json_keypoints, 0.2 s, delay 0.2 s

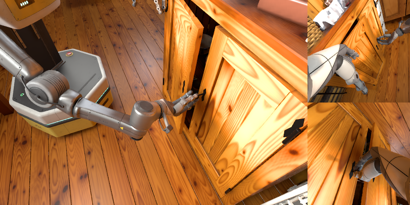R 807 -18 459, 58 78 24, -5 33 -94, 4, tips 17 40 135, 27 58 135, 8 63 136, -11 53 132. L 523 174 676, 0 0 -100, -100 0 0, 104, tips 9 10 133, 25 -112 135, 7 -113 135, -11 -113 131. Camera 861 -505 1015, -27 56 -78, 91 41 -2
{"right": {"points": [737.1, -111.2, 429.5, 807.3, -21.8, 470.1, 806.2, -13.9, 447.0], "thumb": [16.7, 39.7, 134.5], "index": [27.3, 57.6, 135.4], "middle": [8.0, 63.1, 136.0], "ring": [-11.1, 53.4, 131.5]}, "left": {"points": [523.9, 173.9, 795.6, 461.5, 174.0, 675.9, 585.2, 174.0, 675.4], "thumb": [8.8, 9.9, 133.1], "index": [24.9, -112.4, 134.9], "middle": [6.5, -112.6, 135.3], "ring": [-11.4, -113.1, 131.3]}}

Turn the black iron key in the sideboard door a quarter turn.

{"right": {"points": [715.2, -134.9, 430.5, 784.8, -47.6, 478.9, 783.7, -34.7, 440.0], "thumb": [15.7, 31.3, 134.5], "index": [26.4, 70.6, 134.7], "middle": [7.1, 73.5, 135.3], "ring": [-11.1, 66.7, 131.5]}, "left": {"points": [523.6, 173.8, 795.8, 461.4, 174.0, 676.0, 585.1, 174.0, 675.6]}}
